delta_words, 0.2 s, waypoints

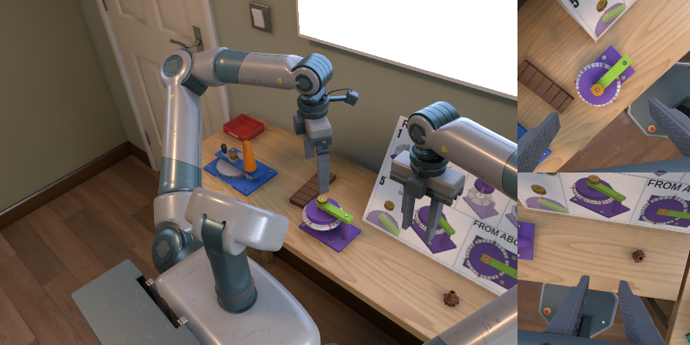R 254 745 677, 0 100 0, 70 0 -72, 42. L 59 731 879, 0 100 0, 15 0 -99, 128. Camera 944, -7 63 77, 99 11 0

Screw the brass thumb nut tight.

done
